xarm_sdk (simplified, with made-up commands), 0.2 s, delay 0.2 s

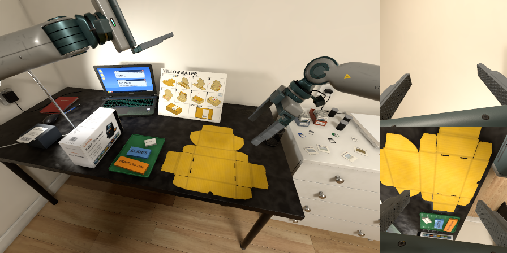R 635 -122 250, 0 47 -88, -100 0 0, 128. L 695 231 602, 78 -61 15, -9 -35 -93, 128. Base. Head 12 40. Camera 138 19 646, 75 16 -64, 21 -98 0
right.set_servo_cartesian([634.8, -121.9, 249.6, 179.8, 27.8, -90.0])
right.set_gripper_position(850)
left.set_servo_cartesian([695.0, 230.6, 602.3, -80.6, -19.4, -131.1])
left.set_gripper_position(850)
base.move(0.0, 0.0, 0.0)
head.move(12.0, 39.9)

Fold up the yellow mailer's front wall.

right.set_servo_cartesian([634.8, -122.0, 249.5, 179.8, 27.9, -90.0])
left.set_servo_cartesian([636.0, 175.3, 561.3, -92.2, 18.6, -148.4])
head.move(11.9, 39.9)
